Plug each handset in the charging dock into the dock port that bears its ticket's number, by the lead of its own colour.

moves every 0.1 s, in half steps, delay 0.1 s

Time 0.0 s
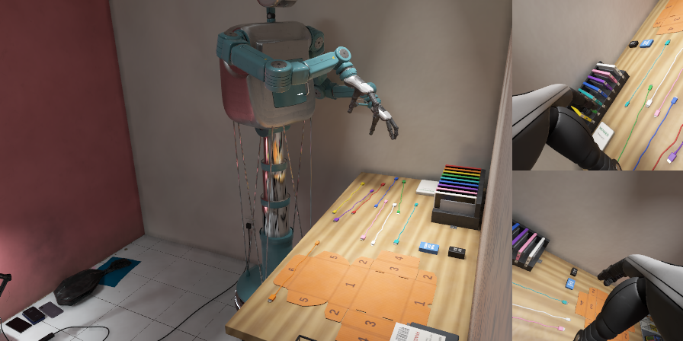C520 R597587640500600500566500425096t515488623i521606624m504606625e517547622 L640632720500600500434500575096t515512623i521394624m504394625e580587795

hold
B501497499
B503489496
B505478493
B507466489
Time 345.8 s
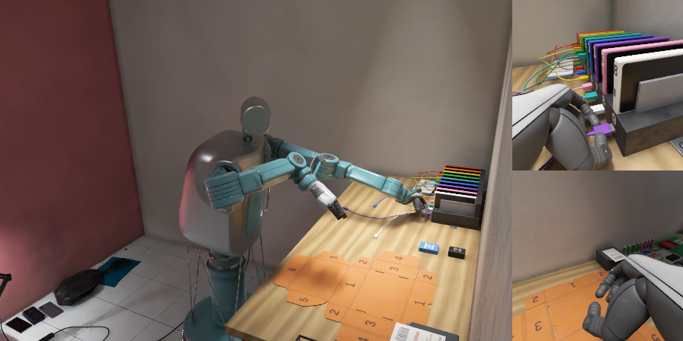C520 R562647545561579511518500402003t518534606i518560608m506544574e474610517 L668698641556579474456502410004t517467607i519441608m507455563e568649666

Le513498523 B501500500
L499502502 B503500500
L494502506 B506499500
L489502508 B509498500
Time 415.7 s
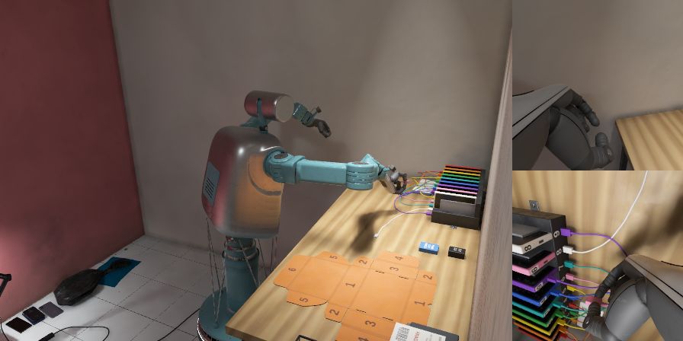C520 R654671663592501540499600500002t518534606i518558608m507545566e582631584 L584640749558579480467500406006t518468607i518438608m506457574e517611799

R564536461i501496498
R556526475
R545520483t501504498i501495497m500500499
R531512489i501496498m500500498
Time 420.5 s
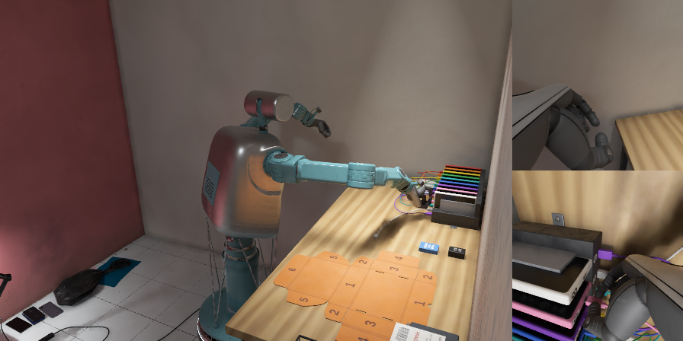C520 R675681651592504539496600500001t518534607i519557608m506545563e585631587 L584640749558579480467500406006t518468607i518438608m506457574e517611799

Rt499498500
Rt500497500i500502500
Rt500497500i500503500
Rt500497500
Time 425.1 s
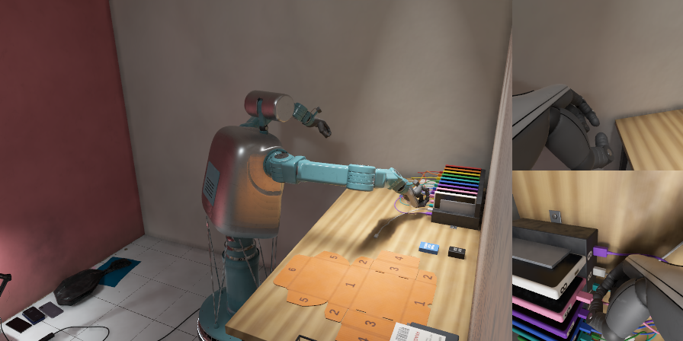C520 R673681653592500539500600500000t517540606i520550607m507544564e584632587 L585640749558579480467500406006t518468607i518438608m506457574e517611799

R499500502t501493501i498510501m499500506
Rt501493501i498508501m499500505
Rt500497500i499503500
Ri500499500
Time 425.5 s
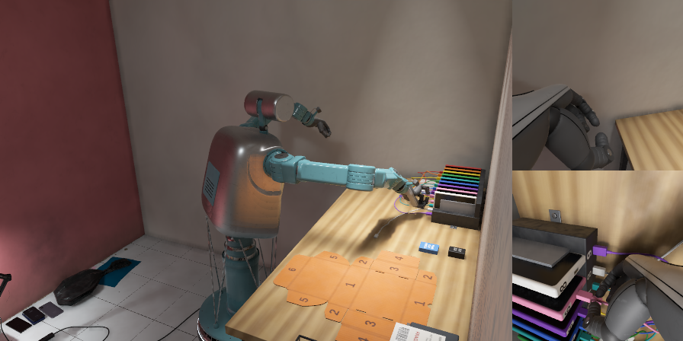C520 R673681653592500539500600500003t518533606i518561608m506543573e584632587 L584640749558579480467500406006t518468607i518438608m506457574e517611799

R489500494t499495500i499504500
R471500487
R452498479503502504500e476494465
R438494472503504506500i500502500e467492455
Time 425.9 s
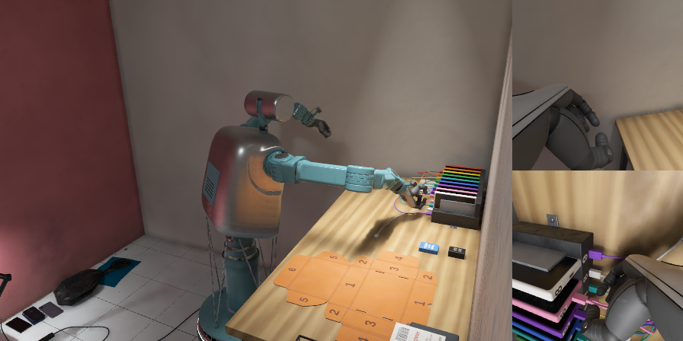C520 R669681651592500539499600500009t517529606i518565608m506543574e583633584 L584640749558579480467500406006t518468607i518438608m506457574e517611799

R439490470509514514500e469492461
R447488472514526525500
R458486478516538533500
R466486482516546538500
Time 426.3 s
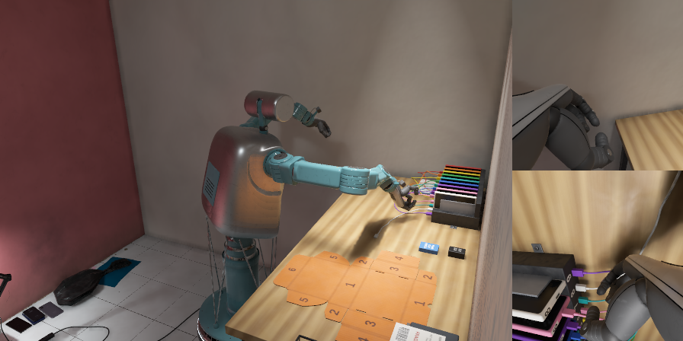C520 R656679644596513523484598511011t517528606i518566608m506543574e576630576 L584640749558579480467500406006t518468607i518438608m506457574e517611799

R472488485517550541500
R476488485514552541500
R478488486512552541500
R480490487511552540500e522476535
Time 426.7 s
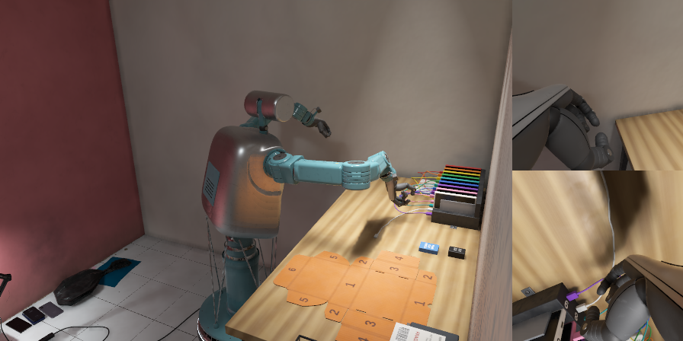C520 R650677639591541490464588531011t517528606i518566608m506543574e580626581 L584640749558579480467500406006t518468607i518438608m506457574e517611799

R478492486507554538500e521474536
R479494484504556536500
R477496483502556535500
R475496482499556536500
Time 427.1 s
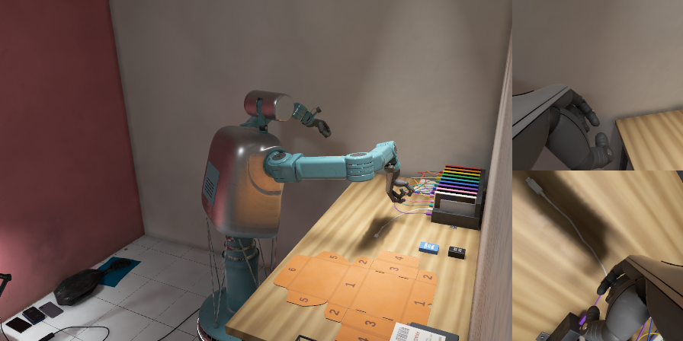C520 R645677635570561463458577548011t517528606i518566608m506543574e583622586 L584640749558579480467500406006t518468607i518438608m506457574e517611799

R474496481497554535500
R471498478494554533500
R465500472488550535500
R454504467487542538500
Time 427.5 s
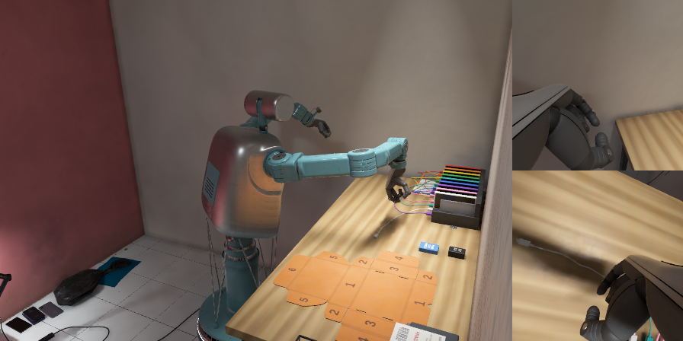C520 R637677630533573440462568562011t517528606i518566608m506543574e586621593 L584640749558579480467500406006t518468607i518438608m506457574e517611799

R449508464488524544500
R447512463496504550500
R452518468506488553500
R457522470512480554500e504520505
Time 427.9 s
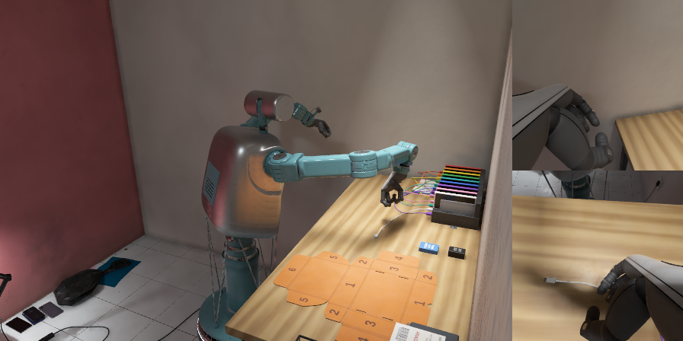C520 R625679622500574433448557564011t517528606i518566608m506543574e588623596 L584640749558579480467500406006t518468607i518438608m506457574e517611799

R463524476518478552500e509512514
R468526479520478551500e510516519
R472526481520480547500e511518522
R474526481519484542500e510512524
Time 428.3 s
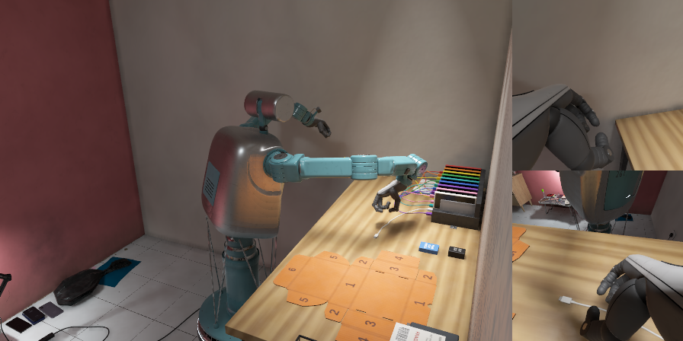C520 R616685617478579443421520557011t517528606i518566608m506543574e590628599 L584640749558579480467500406006t518468607i518438608m506457574e517611799

R475528482514490533500e508508520
R478534486510494524500e502518508
R483530489507498513500e503518499
R492516494
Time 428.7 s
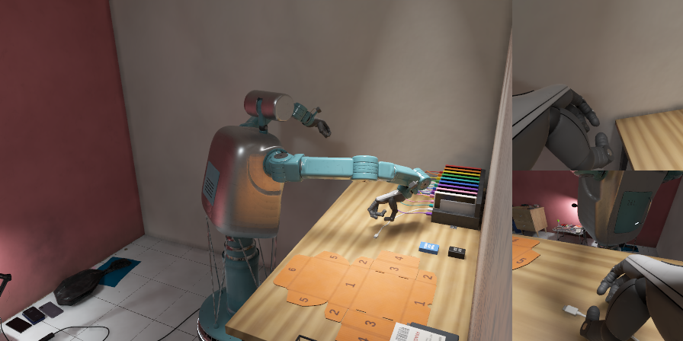C520 R612690614467579448416500554011t517528606i518566608m506543574e591630601 L584640749558579480467500406006t518468607i518438608m506457574e517611799

R498504499500500500500
hold
hold
hold
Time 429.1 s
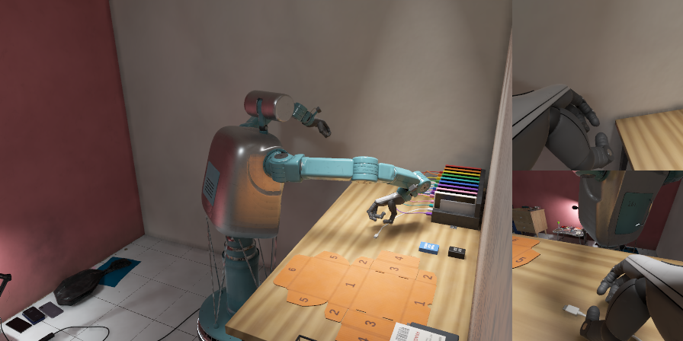C520 R611692614466579448416500554011t517528606i518566608m506543574e591631601 L584640749558579480467500406006t518468607i518438608m506457574e517611799

R489520478
R478540461
R477548458
R484540471
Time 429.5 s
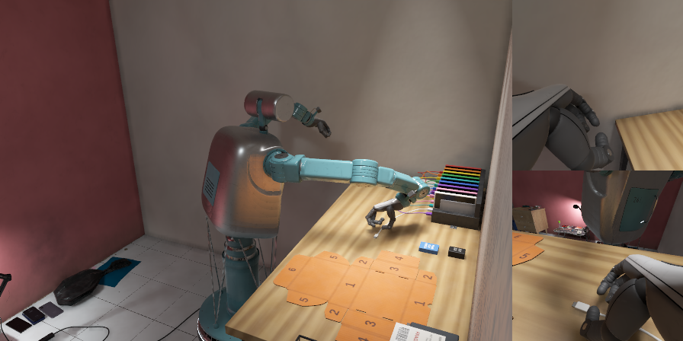C520 R608698608466579448416500554011t517528606i518566608m506543574e589634596 L584640749558579480467500406006t518468607i518438608m506457574e517611799

R491530484
R495520493
R497510496
hold
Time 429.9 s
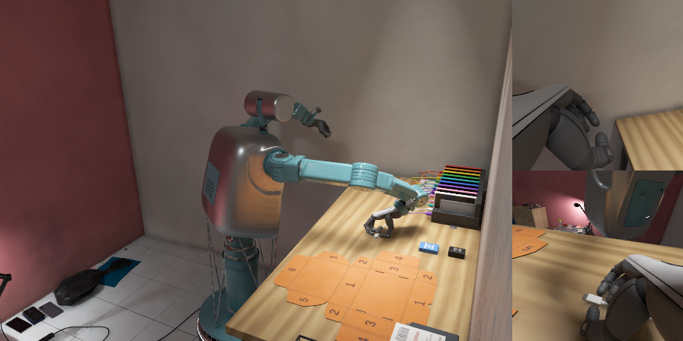C520 R606702606467579448416500554011t517528606i518566608m506543574e589635595 L584640749558579480467500406006t518468607i518438608m506457574e517611799

hold
Rt500505500i500495500
hold
hold
Ri501495500
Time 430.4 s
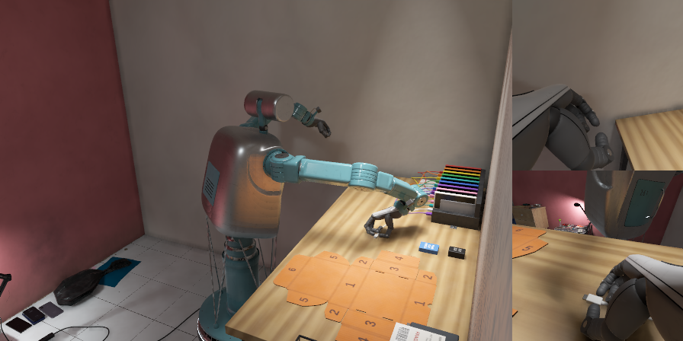C520 R606702606467579449416500554006t518532606i518562607m506543574e588635595 L584640749558579480467500406006t518468607i518438608m506457574e517611799

hold
Rt500501500i501496500
Rt499502500i500495500
Rt500499500i500499500
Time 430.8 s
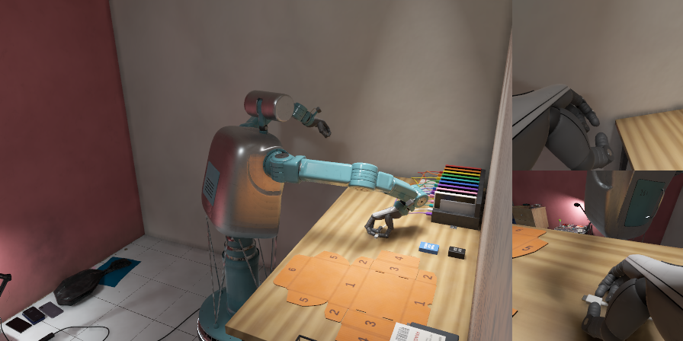C520 R606703606467579449416500554002t518533606i519559608m506543574e588635595 L584640749558579480467500406006t518468607i518438608m506457574e517611799

Rt500501499i500498499m500500497
hold
Rt500504499i500497499m501500497
Rm501500497
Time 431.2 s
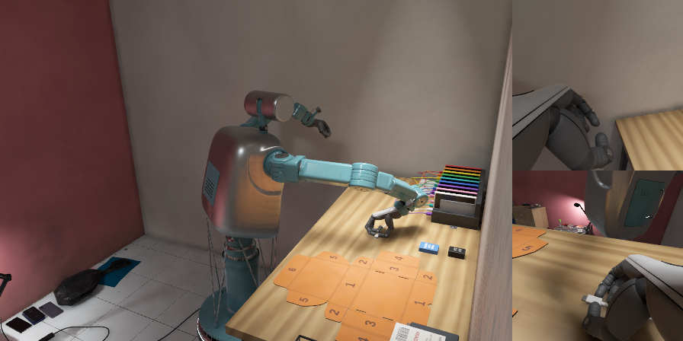C520 R606703606467579449416500554002t518534605i519558607m506543572e588636595 L584640749558579480467500406006t518468607i518438608m506457574e517611799

Rm500500497
Rm500500497
Rm500500497
R502496501t500505498i501495498m500500497
R502482501i501494497m500500497
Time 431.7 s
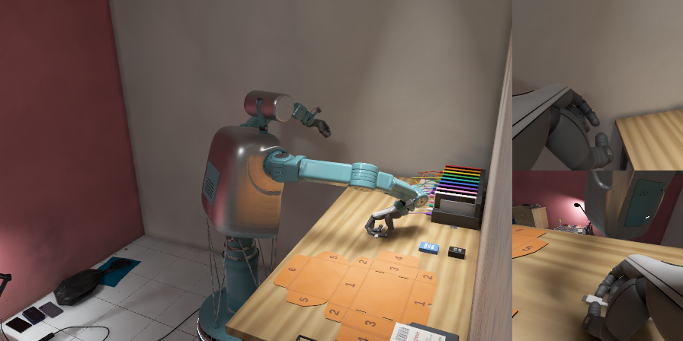C520 R606702606466579449416499554001t518534606i518558608m507543567e588635595 L584640749558579480467500406006t518468607i518438608m506457574e517611799

R501464507498500499500i501494497
R501450516t500503499i501496498m500501498
R503444529496494495500t500502499
R503442538493484487500m500501500
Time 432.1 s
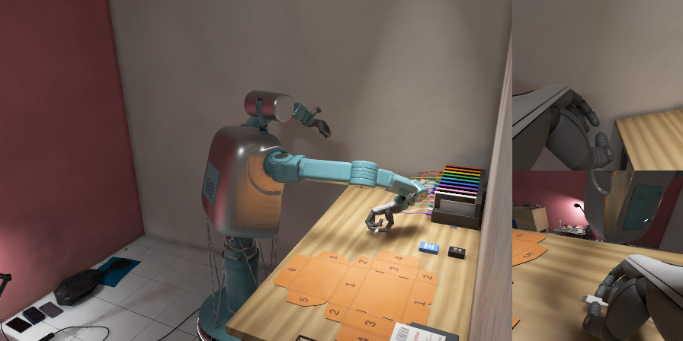C520 R606696607467579448416500554001t518534606i518558608m507543565e588632594 L584640749558579480467500406006t518468607i518438608m506457574e517611799

R502446547489474478500t500503499
R503454549486468470500t500502499m500500501
R507462547487462466500m500500501e502452522
R509468543488458462500m500500501e501452523
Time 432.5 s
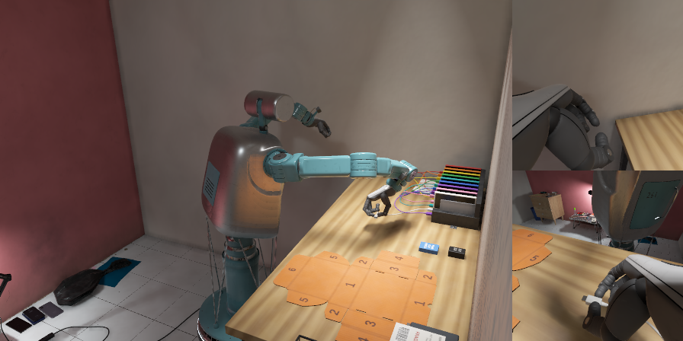C520 R608685616489578438409517538002t518534606i519558608m507544565e588624595 L584640749558579480467500406006t518468607i518438608m506457574e517611799

R513474539489456460500
R515482535493456458500
R521486534497456458500
R523490530502456458500
